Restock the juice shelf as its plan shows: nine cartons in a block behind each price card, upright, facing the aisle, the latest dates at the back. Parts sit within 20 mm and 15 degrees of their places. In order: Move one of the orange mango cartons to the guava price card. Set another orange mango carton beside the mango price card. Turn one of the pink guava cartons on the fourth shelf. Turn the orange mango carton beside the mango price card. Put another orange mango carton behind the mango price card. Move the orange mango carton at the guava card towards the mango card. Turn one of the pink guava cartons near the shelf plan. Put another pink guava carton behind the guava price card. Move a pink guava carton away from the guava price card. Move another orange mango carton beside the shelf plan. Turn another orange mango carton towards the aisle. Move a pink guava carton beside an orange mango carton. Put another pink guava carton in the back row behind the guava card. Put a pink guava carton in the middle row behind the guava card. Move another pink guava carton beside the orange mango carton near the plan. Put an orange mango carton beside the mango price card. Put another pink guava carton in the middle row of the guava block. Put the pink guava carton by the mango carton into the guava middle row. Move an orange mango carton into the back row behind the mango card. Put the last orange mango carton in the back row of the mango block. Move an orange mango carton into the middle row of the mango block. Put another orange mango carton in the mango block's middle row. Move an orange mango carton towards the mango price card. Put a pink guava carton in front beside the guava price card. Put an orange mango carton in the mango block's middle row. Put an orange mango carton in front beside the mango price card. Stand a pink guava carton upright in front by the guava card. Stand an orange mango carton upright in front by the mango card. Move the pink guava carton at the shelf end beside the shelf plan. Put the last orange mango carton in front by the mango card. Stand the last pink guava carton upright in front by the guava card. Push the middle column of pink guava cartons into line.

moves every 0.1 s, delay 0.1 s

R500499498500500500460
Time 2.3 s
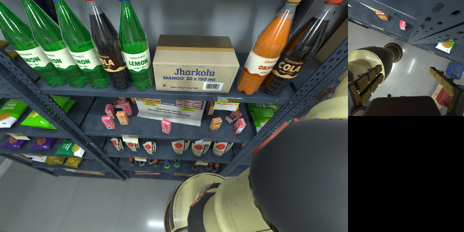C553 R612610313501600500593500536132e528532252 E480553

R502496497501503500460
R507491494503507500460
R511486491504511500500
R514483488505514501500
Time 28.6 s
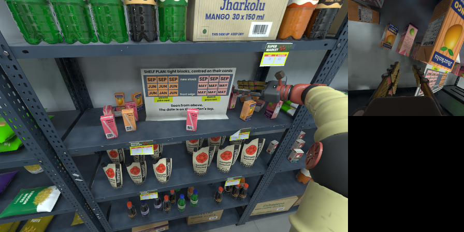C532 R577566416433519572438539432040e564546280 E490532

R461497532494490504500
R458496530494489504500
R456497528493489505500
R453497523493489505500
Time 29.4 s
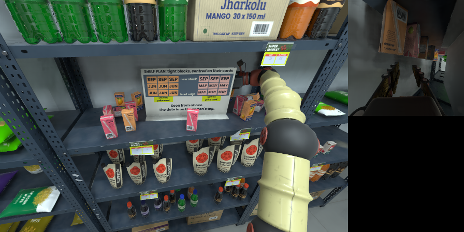C532 R541566440412522542460515410040e565561312 E490532

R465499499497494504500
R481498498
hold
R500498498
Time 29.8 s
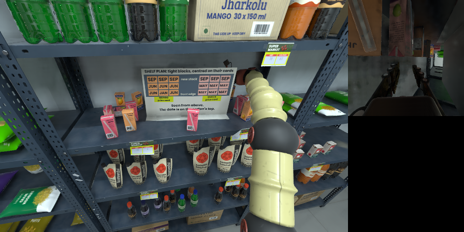C532 R526566441408520533468509406040e562563316 E490532

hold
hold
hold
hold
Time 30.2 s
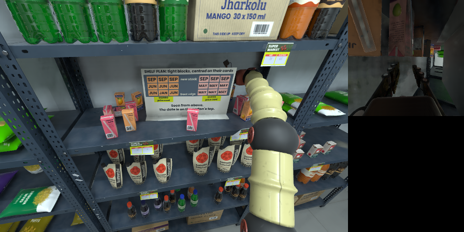C532 R526566441408519534468509406040e561563317 E490532

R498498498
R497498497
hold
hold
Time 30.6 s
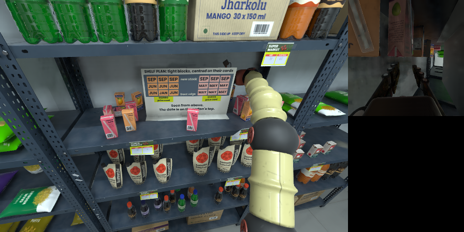C532 R526566440408519534468509406040e561563316 E490532

hold
R513498497500502500500
R528498496500504500500
R542497492500507499500
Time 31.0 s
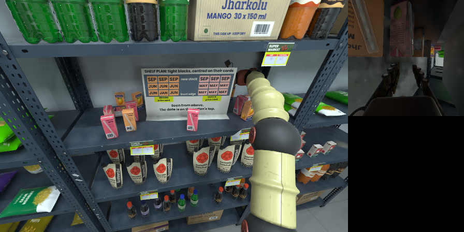C532 R530566440409519536466509407040e562563315 E490532

R547498490500508499500
R547498484500509499500
R546500481500510498500
R544498475501511498500
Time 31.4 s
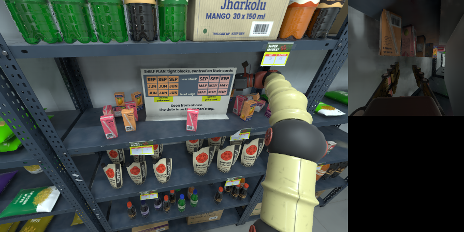C532 R550566435414520547454509412040e567559308 E490532

R542498471501511498500
R541498469501510499500
R539498469500508499500
R534499469500505499500
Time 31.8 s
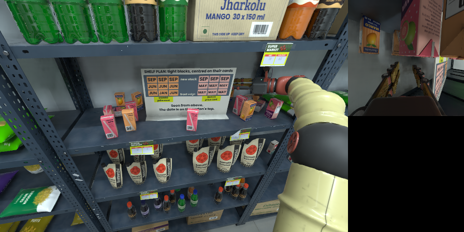C532 R569566424423520560441511420040e568551293 E490532

R526499468500503499500
R515499468499502500500
R504498467
R493498465500500500500
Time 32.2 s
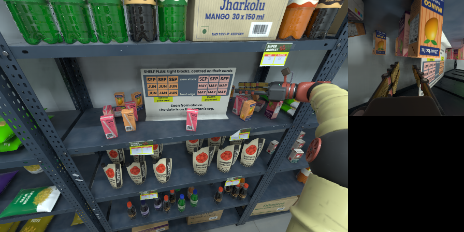C532 R579566410426520564436511424040e568547283 E490532

R486498465
R478498467
R472498472499499500500
R464499479
